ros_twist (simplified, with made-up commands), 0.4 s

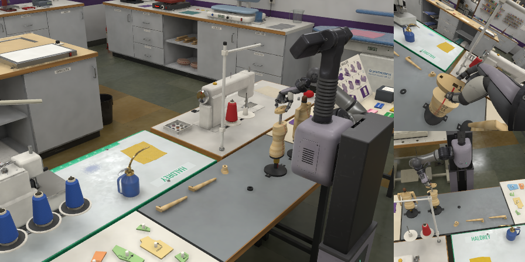R 373 -302 1086, 1 41 -91, 100 -1 0, 22, tips 13 15 104, 13 61 105, 5 38 53, -9 36 47. Base. Camera -482 1240 1795, 60 -68 -43, -75 -66 0

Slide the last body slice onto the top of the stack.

twist: {linear: {x: 0.001, y: 0.000, z: -0.023}, angular: {x: -0.04, y: 0.03, z: -0.01}}
gripper: {position: 0.006}
thumb: {thumb_x: 0.000, thumb_y: 0.000, thumb_z: 0.000}
index: {index_x: 0.000, index_y: 0.000, index_z: 0.000}
middle: {middle_x: 0.000, middle_y: 0.000, middle_z: 0.000}
ring: {ring_x: 0.000, ring_y: 0.000, ring_z: 0.000}
cmd_vel: {linear: {x: 0.000, y: 0.000}, angular: {z: 0.000}}
